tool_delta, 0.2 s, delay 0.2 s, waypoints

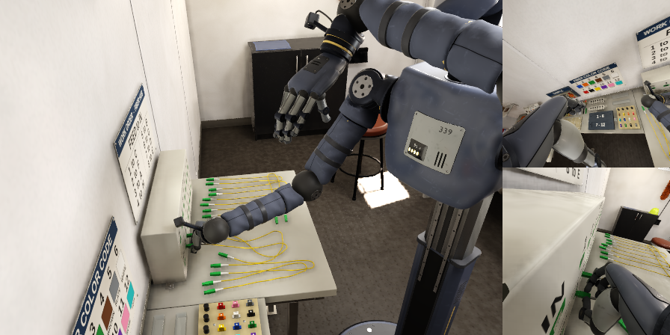R -230 846 885, -44 90 4, -2 -5 100, 1, tips 16 35 106, 19 57 109, 7 45 63, -10 43 56, -22 42 51. L 87 316 657, 0 100 0, 84 0 54, 96, tips 15 12 123, 21 -106 124, 4 -106 125, -13 -107 122, -28 -104 102. Base. Camera 1787, -2 53 85, 100 5 0

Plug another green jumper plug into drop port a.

R487499500507500496505t501498501i499504500m500499505r500500503l500500503 L500500500 B500500500
